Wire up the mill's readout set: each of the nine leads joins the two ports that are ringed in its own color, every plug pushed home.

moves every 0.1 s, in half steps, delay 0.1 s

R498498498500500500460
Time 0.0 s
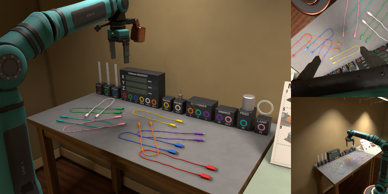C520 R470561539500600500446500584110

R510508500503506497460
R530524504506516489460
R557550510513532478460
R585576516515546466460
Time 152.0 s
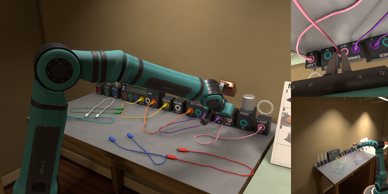C520 R584628525544571555421500562010

R508520520
hold
hold
hold
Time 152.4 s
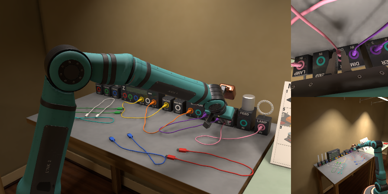C520 R585632529542571556420500560010

hold
R500496500
R502494502
R503494505
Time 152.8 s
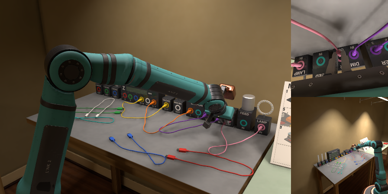C520 R585632529542571556420500560010

R505496507
R505496507
R506496509
R506496509
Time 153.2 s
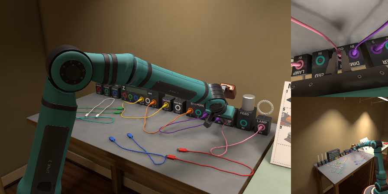C520 R586631530542571556420500560010

R506496509
R506498509
R506496511
R508498512
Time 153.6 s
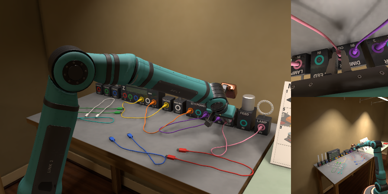C520 R587631532542571556420500560010

R507498514
R509498514
R511498517
hold
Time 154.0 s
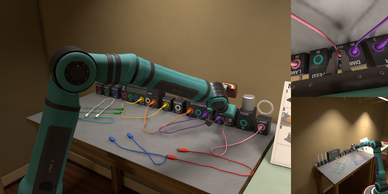C520 R588631533542571556420500560010

R508498512
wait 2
R503498505
R498498500503500497511
hold
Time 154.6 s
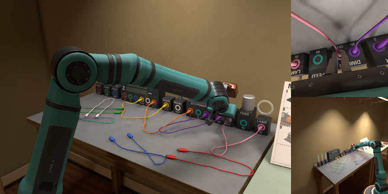C520 R588631533541572556420500560010

R496498499
R495496497
hold
hold
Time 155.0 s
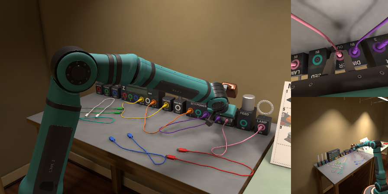C520 R588631533542571556420500560021

hold
R498496500
hold
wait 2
R488480487
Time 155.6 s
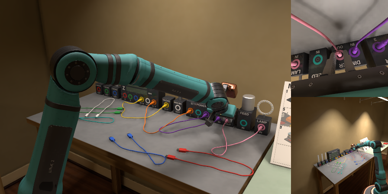C520 R588631533542571556420500560021

R472464476500498500500
R434450474500488500500
R395452484500474500507
R360464503500458500500
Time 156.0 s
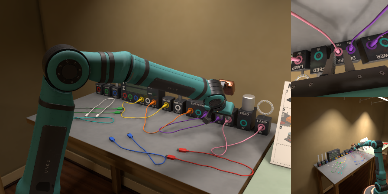C520 R580625530539571559417500556029

R340474519502448498500
R330484529502444498500
R327490535502442500500
R325492534502440500500
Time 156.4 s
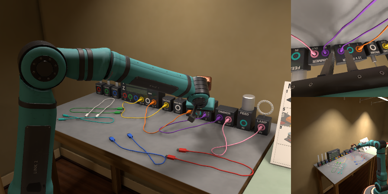C520 R553622534521570568404501529028

R325494534502440502500
R325494534504438501500
R325494534503440503500
R325498534503440503500
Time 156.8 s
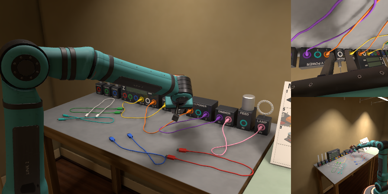C520 R529621539500569572400501500028

R325496534502440502500
R325498532502438502500
R325496532502438502500
R325498532503440503500
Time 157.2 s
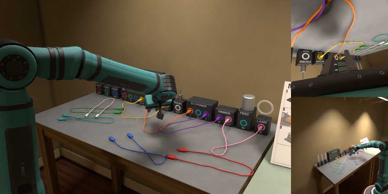C520 R497621546473568568407501462028

R327498533503440503500
R328498531503440503500
R328498531501440504500
R330496529501440504500
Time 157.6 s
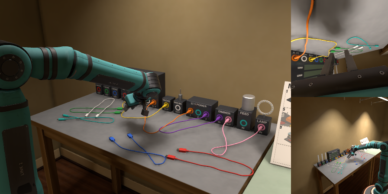C520 R468621551451567556425501434028

R330496529501440504500
R332496530501442504500
R332496530501442504500
R334496530501442504500
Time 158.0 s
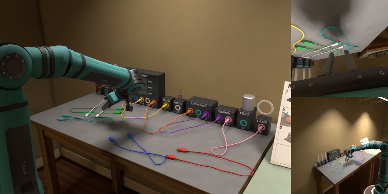C520 R441621557435566537450500413028

R334496530502442502500
R334498528500442502500
R337498526499444504500
R351502525499448504500
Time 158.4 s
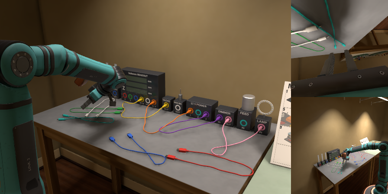C520 R417620562427566517477500403028

R373506522499456504500
R409516513502470502500
R441524506502482502500
R471520500
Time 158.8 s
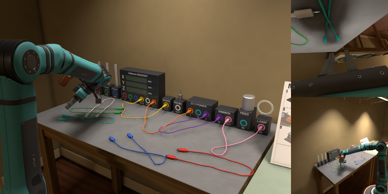C520 R397623565424565499501500400028

hold
hold
hold
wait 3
R501498496
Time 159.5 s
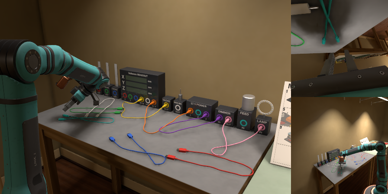C520 R395625566423564498503500400028

hold
hold
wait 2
R490510498500502500500
R482526498
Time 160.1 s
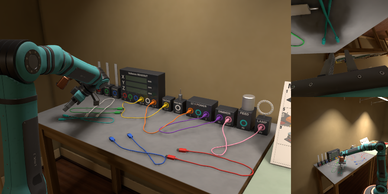C520 R395625565423564498503500400028

R474544498
R472554498500502500500
R476554497
R482546496500502500500
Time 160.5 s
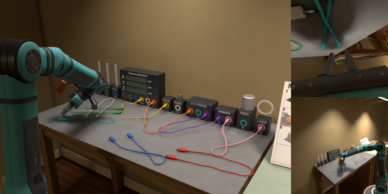C520 R391632566423564499501500400028

R490532498
R495518497
R498508498
hold
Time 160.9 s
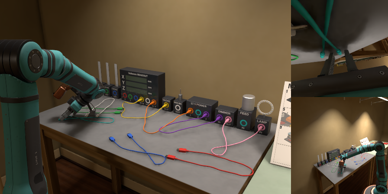C520 R390638565423564499501500400028

hold
R500498498500500500472
hold
hold
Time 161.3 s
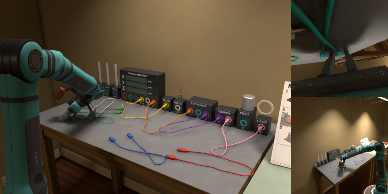C520 R390638565423564499501500400011

hold
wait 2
R498472498
R505448497500502500500
R539430488500514500500
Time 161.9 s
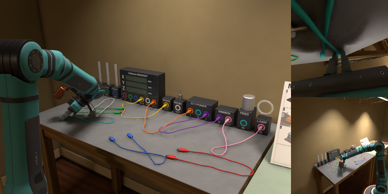C520 R390635565423564499501500400010

R580430478500526500500
R622442467502538500500
R645458462500546500500
R656470458500550498500
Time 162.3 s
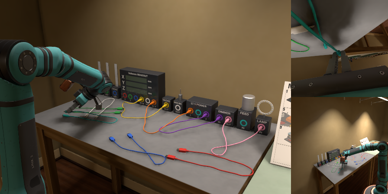C520 R406625561424564513483500402010

R661478453500552498500
R661484446500554498500
R659486438500554498500
R656490431500556498500
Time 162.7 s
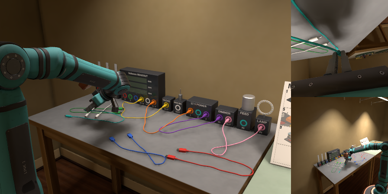C520 R430622554430564533457500410010

R653492424500556498500
R652494420498556498500
R653494416498556500500
R651496414498556500500
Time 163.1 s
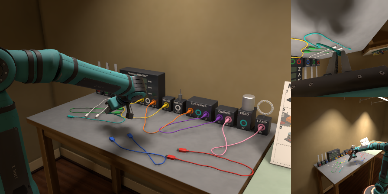C520 R455621542444564553431500427010

R650498409500558498500
R649498407498558498500
R649500407498558498500
R652500412498558498500
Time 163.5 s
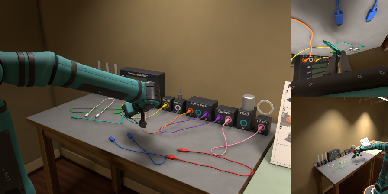C520 R483621525466564569410499457010

R657502417498558498500
R662502422500558498500
R666502431500558498500
R670502442500558498500
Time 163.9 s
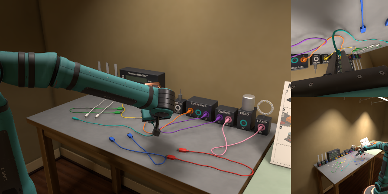C520 R509621512490563577401499488010

R674502453498556498500
R677504466498554500500
R678506479498552500500
R679506497500548498500
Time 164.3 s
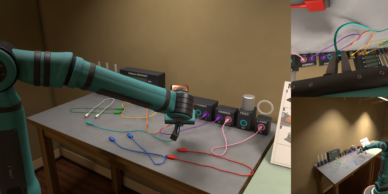C520 R534622505511564576401499515010

R678506511500544498500
R677506524500542498500
R675508531500540498500
R672512539500540498500
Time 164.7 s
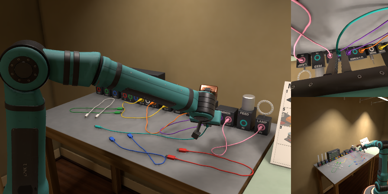C520 R567623507531564570409499541010

R665516541500538498500
R646524545498532498500
R619530546501524496500
R581534544501514496500
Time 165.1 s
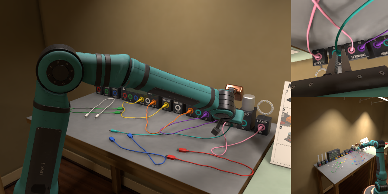C520 R593627513544564563418499558010

R549532537500508498500
R523522527
hold
hold
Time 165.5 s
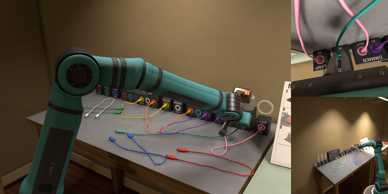C520 R599631518546564561420500560010

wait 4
R498498502
hold
hold
R498496502
R497492503
R499492506
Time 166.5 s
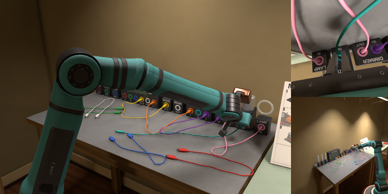C520 R599632519546564561420500560010

R502492509
R504496509
R506496511
R506496511
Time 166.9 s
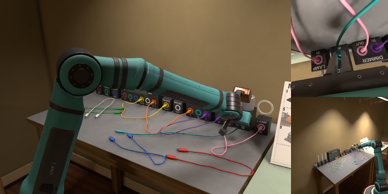C520 R600631520546564561420500560010

R506496511
R506496511
R507498514
R507498516
